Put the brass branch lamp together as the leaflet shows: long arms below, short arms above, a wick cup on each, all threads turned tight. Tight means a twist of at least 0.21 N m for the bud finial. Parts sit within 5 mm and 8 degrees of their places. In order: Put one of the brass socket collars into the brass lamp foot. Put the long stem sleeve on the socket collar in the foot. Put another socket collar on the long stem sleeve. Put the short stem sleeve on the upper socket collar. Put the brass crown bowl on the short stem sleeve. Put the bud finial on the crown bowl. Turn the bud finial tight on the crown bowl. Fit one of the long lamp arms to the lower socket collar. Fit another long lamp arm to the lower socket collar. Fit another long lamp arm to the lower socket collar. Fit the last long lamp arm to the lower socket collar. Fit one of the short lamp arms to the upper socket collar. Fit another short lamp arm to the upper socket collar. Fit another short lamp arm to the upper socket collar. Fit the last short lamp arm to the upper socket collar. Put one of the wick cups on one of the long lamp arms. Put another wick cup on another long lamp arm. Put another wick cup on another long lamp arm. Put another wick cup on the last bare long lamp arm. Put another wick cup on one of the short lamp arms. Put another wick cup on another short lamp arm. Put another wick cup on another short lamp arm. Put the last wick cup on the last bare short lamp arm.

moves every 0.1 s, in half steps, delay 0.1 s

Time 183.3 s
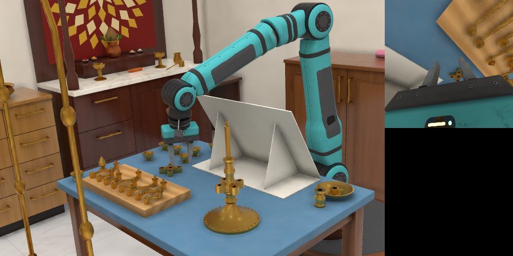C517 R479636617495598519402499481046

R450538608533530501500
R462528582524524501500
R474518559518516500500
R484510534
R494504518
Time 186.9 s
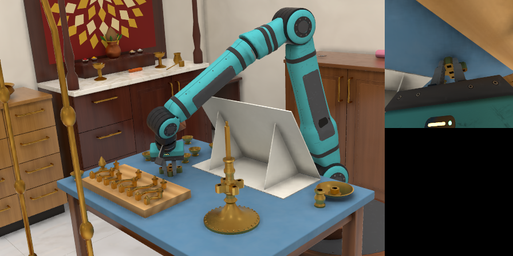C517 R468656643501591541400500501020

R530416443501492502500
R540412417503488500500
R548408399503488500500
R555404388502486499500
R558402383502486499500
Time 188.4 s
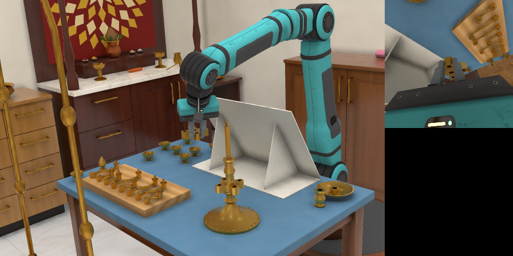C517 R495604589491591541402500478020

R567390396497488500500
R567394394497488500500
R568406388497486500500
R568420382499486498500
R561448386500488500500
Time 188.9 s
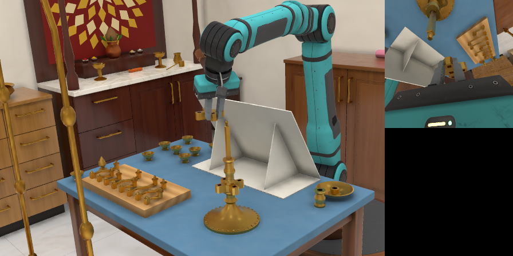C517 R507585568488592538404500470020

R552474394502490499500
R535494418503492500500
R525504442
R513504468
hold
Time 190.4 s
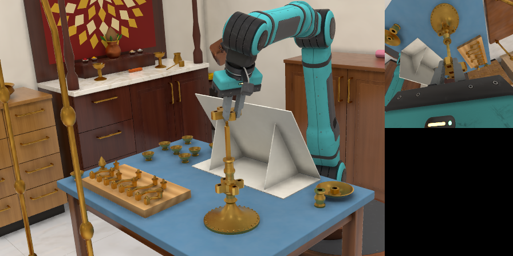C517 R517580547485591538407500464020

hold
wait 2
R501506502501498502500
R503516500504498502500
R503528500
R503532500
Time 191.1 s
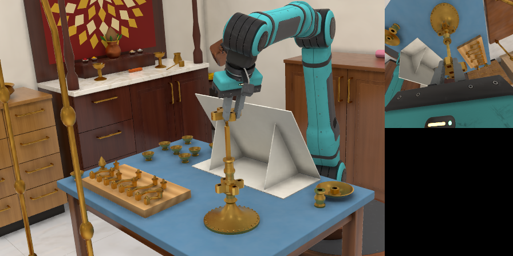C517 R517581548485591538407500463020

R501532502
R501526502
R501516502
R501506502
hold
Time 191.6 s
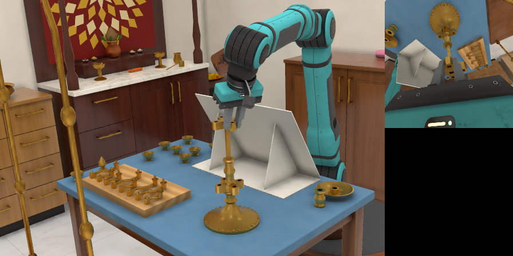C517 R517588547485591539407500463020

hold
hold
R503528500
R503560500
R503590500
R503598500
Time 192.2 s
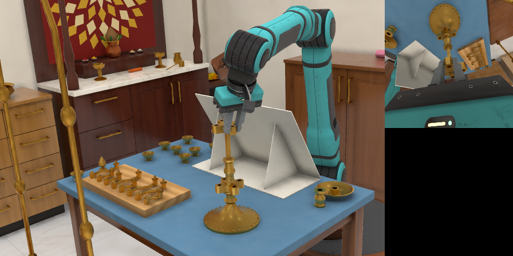C517 R517591547484591539407500463020

R503584500
R503564500
R503542500
R503528500
hold
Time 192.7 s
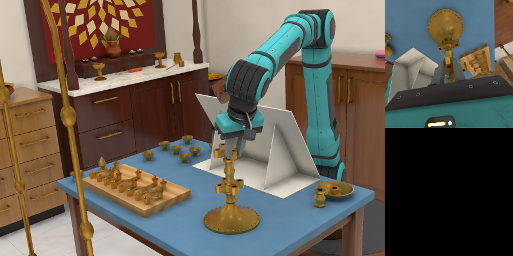C517 R517607547485591539407500463020

hold
hold
R503500500497500500510
R503500500497500500509
hold
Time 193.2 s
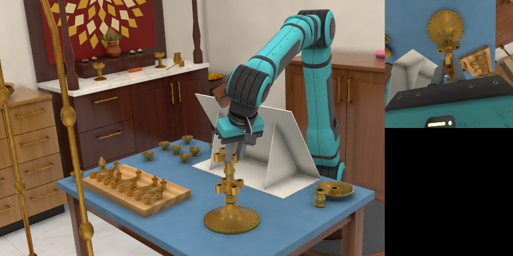C517 R517609547484591539407500463029

hold
hold
hold
R504472492
R510450484500498500500
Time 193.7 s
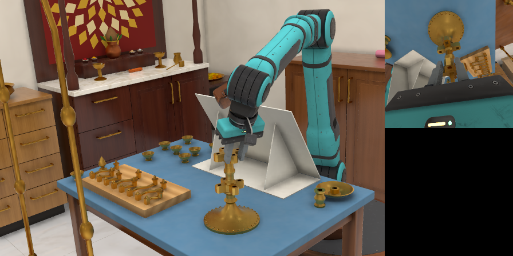C517 R517610547485591539407500463029

R524438479495490497500
R540444485490480495527
R560464499484468490500
R577484516481460490500
R595508535480456488500
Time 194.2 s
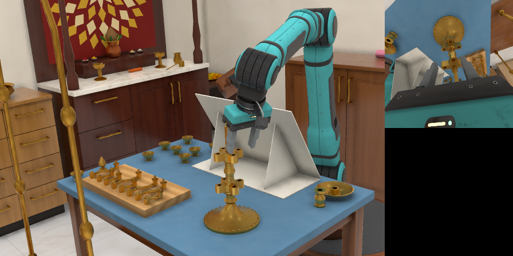C517 R523601544484593532412501453056

R606524552480454488500
R614538564481452487500
R619548570484450487500
R618558568486450486500
R619566564487450485500
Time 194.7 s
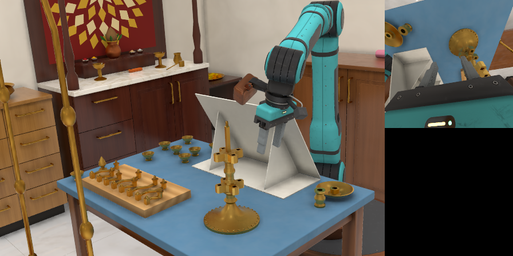C517 R543607554483597516430500428056

R617574558489452483500
R616580554489452483500
R614586548490452482500
R609588542492452481500
R596582537492458481500
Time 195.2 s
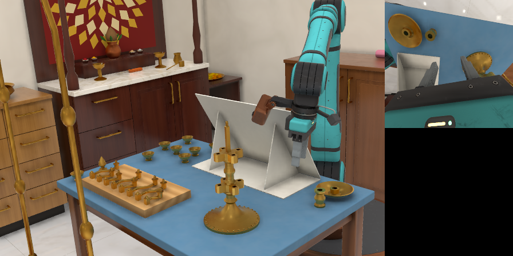C517 R565622564490599504457500410056

R581572528494464484500
R561554522495472488500
R544538515498480491500
R526520509
hold
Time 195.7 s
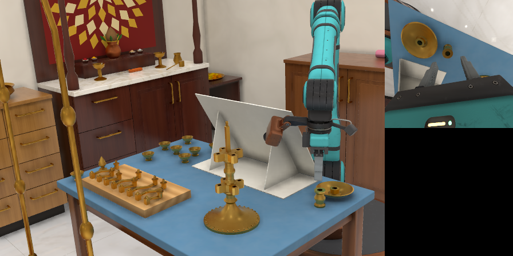C517 R579634568499600500477500403056

R505502503
hold
hold
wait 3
R500522500
R500544500
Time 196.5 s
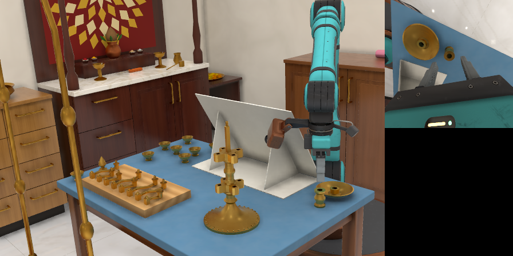C517 R580635568500600500478500402056

R500562500
R500562500
R501550502
R501536502
hold
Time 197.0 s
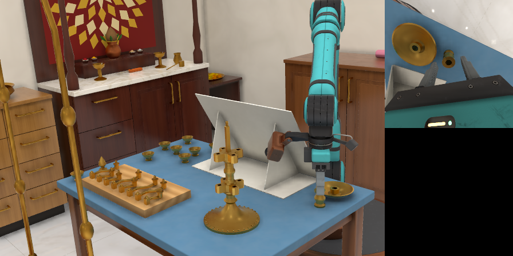C517 R579646568500600500478500402056

hold
R501502502
hold
R501498502500500500460
R500498503500500500460
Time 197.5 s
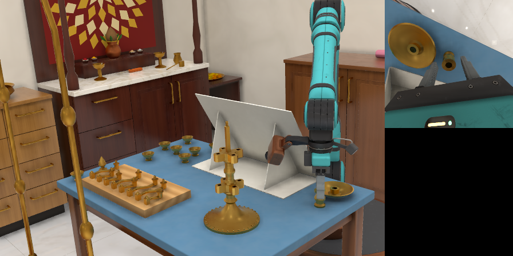C517 R579648568500600500478500402056

R500496503500500500460
R500498503500500500464
R501498502
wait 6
R500498500
hold
hold
R500472500
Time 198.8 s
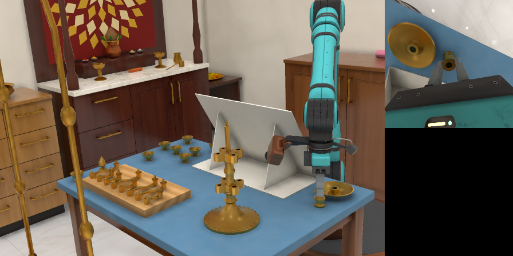C517 R579648568500600500478500402029

R494446500498496501500
R483420496498488501500
R469404492500478503500
R452392483500468503500
R438380479501462504500
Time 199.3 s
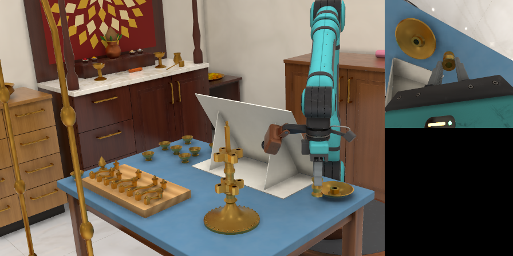C517 R577637567499600500484500401029

R430370476500458506500
R424366475500456506500
R423366474500454506500
R420368473500454503500
R418370475500456503500
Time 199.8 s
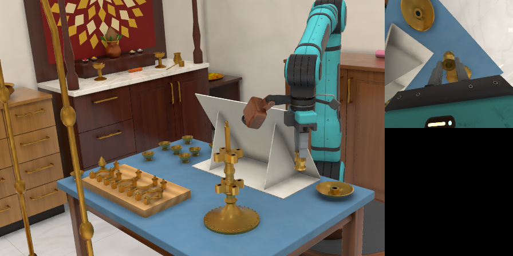C517 R563613562496600499513500401029

R414370473500458503500
R411374473501460502500
R406378472500462500500
R400386472502466499500
R392394471503468497500
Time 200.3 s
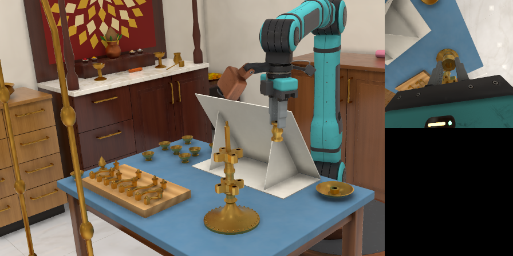C517 R546589556496600499539500408029

R384406475505472496500
R380418481505474496500
R384438493502478496500
R395458505500482497500
R418478512499486498500
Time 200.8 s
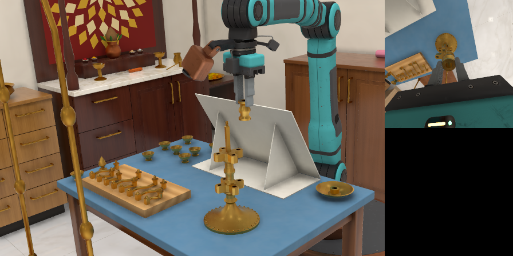C517 R526574552499600501554501416029

R443490514
R468498509498494501500
R487498506
hold
R500496503500500500500
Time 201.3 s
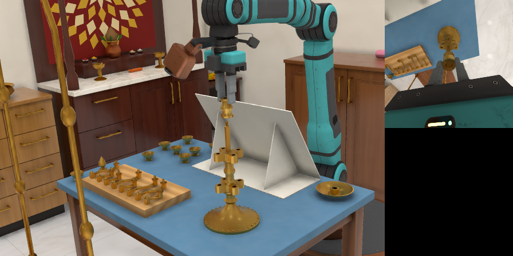C517 R515572554500600500559500420029

hold
hold
hold
R501508504
R501520504
R500532506
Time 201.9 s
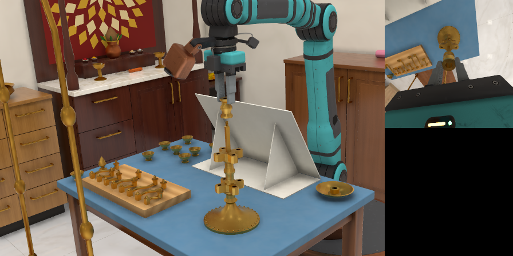C517 R515573554500600500559500420029

R501536504
R501534504
R503530503
R503518503
hold
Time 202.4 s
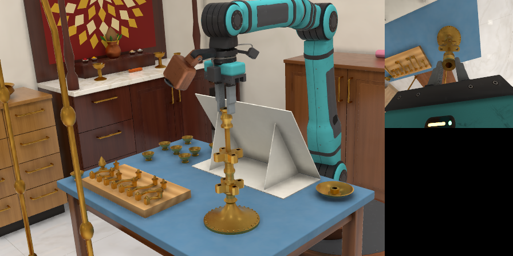C517 R515580554500600500559500420029

hold
hold
R500524503
R500550503
R500570503
R503574503
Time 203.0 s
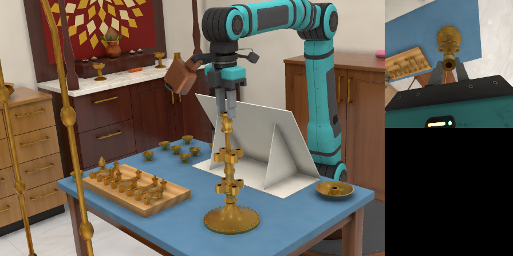C517 R515583554500600500559500420029

R503560503
R503544503
R503530503
R501520502
R501514502
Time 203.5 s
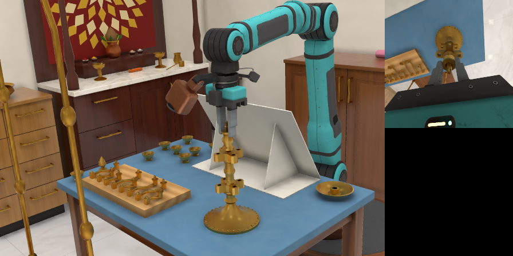C517 R515595554500600500559500420029

hold
hold
hold
R500502503500500500510
hold
hold
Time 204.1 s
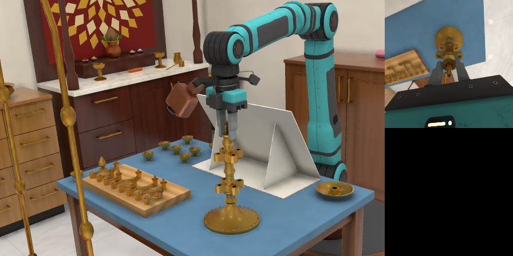C517 R515597554500600500559500420039

R503496503
hold
hold
hold
R501468502
R505442506502500499500
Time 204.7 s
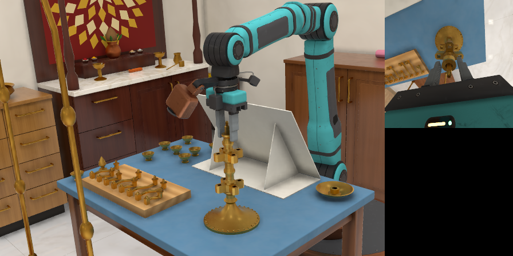C517 R515597554500600500559500420039

R525430518510500499500
R551440533517500499505
R585470541521500500500
R611500545521502500500
R632526538516502500500
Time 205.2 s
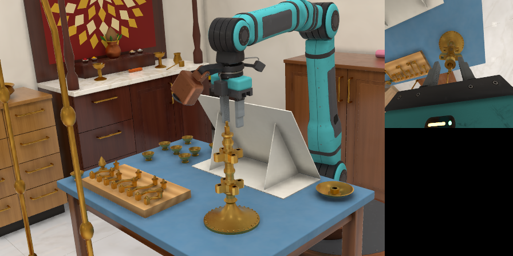C517 R520588557500600506559505420044

R639538529508504501500
R640548520501504502500
R639554516494504502500
R635564520491502502500
R628572525490498501500
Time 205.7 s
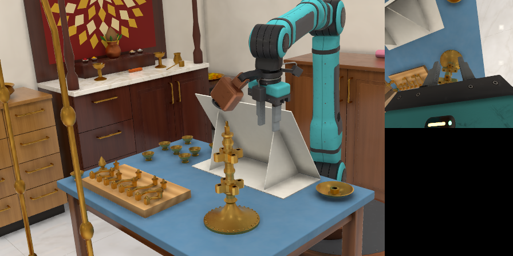C517 R543594562499599513558511419044

R621584534492494499500
R613590541490492498500
R607596546490488498500
R601600551490486498500
R596602555493484498500
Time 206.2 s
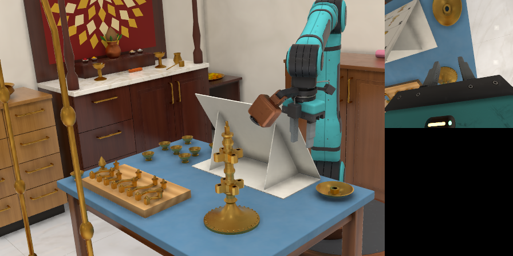C517 R568611568498600507560507420044

R593604558493484498500
R589606559493484498500
R583604558493484498500
R574594553495484497500
R561580548496486495500
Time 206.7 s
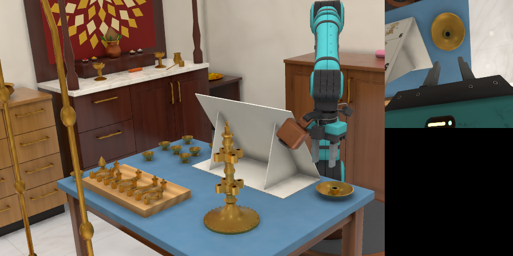C517 R586631578498600502568503427044

R547560537497490497500
R532542525497494497500
R520524514499496498500
hold
hold
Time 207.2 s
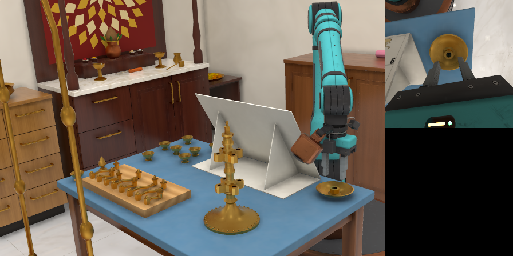C517 R594643584500600500573500432044

hold
R501498502
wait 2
R501520502
R501540502
R501556502
R501556502
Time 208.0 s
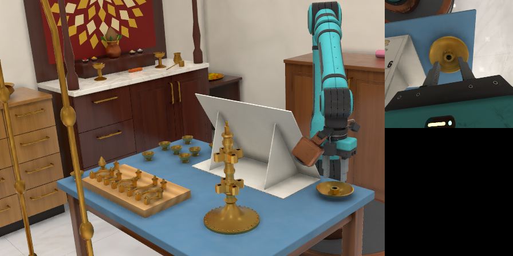C517 R595646585500600500574500432044

R501546502
R501532502
hold
hold
hold
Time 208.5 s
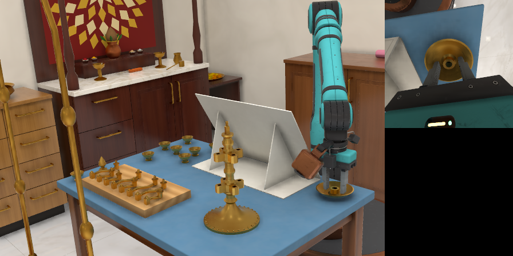C517 R595654585500600500574500432044

hold
R501498502498500501460
R501498502498500501460
R501498502500500500470
R501498502500500500500
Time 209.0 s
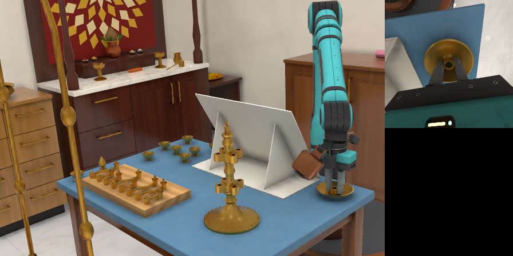C517 R595655585500600500574500432026

hold
hold
R497472500
R492448494500498500500
R475424482503494500500
R457414471506490500500
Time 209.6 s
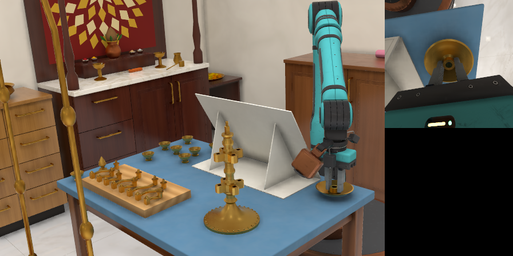C517 R594652584500600500574500432026

R436406455510486502500
R422400445510484502500
R413392440511480504500
R407388440510476505500
R405386444508472504500
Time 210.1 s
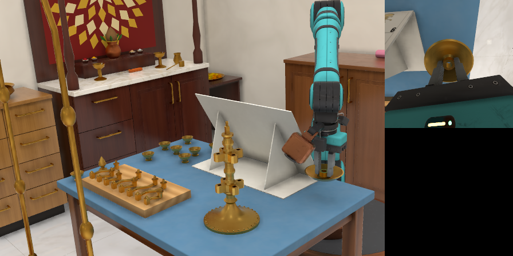C517 R583635576499600505579503439026

R405384447507470502500
R403382451506466500500
R404378455504464502500
R404378461503460500500
R406374467500456500500
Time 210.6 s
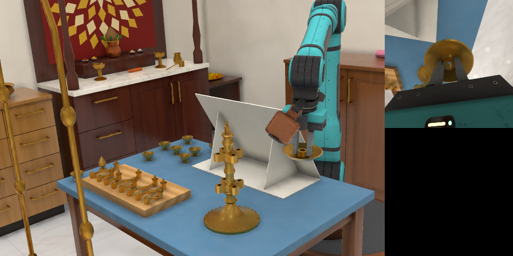C517 R565614566497600509590507456026

R406376472499452498500
R403376478497450497500
R395384478496450495500
R387394478495452494500
R376412477493456495500
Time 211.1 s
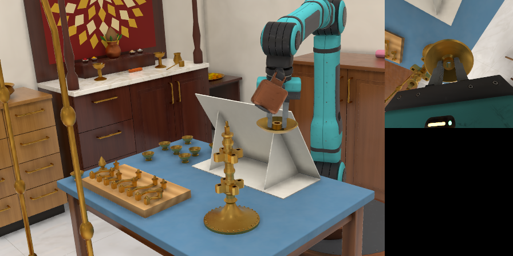C517 R548593561496600508598506482026

R370432476492464494500
R374456478492474494500
R388476482493482495500
R413490487495490497500
R438498492496494498500
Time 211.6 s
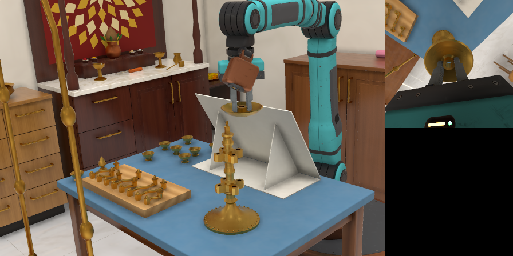C517 R523579556500600502600500509026

hold
R484498500
hold
hold
hold
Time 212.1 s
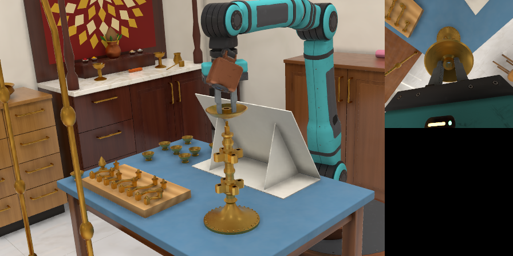C517 R515579554500600500599500511026

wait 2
R501506502498500501500
R501516502
R501526502
R501530502
R501532502
R503534503
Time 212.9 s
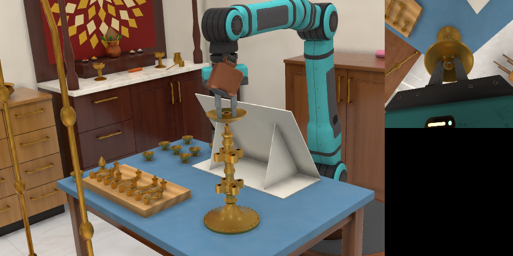C517 R515583554500600500599500511026

R500530503
R500526503
R500522503
R501518502
R503510503
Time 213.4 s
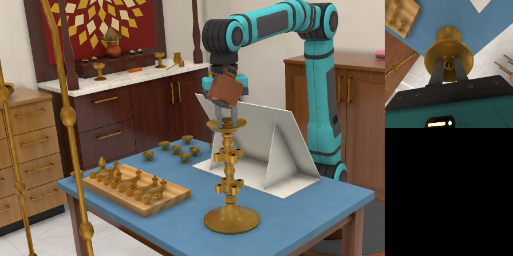C517 R515589554500600500599500511026

R503504503
hold
hold
R501500502500500500510
R501500502500500500508
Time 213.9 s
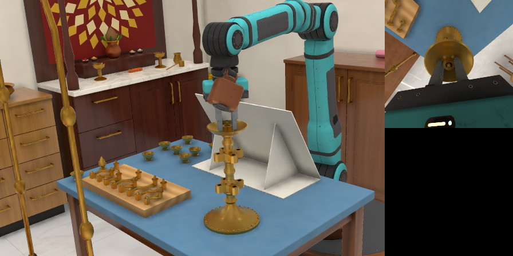C517 R515591554500600500599500511026

hold
hold
R501498504
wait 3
R501468504
R496440511500498500500
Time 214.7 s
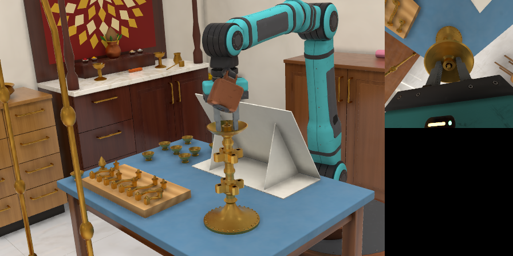C517 R515591554500600500599500511034

R483420535498494501500
R465420564498488501522
R437446590500486503500
R413472602500486503500
R395502605500488503500
